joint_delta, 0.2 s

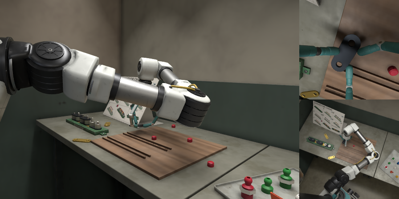R joints -37 67 63 106 -97 104 -14, 346 -542 21, 10 9 -99, -98 -17 -12, 37, tips 0 -27 167, 20 13 167, -21 12 167. Torso joints 257. Base. Camera -530 -242 285, 92 -37 -13, -37 -93 2

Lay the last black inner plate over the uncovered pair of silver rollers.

R513537494521512510632485t500505498i498496499m501498499 B500500500
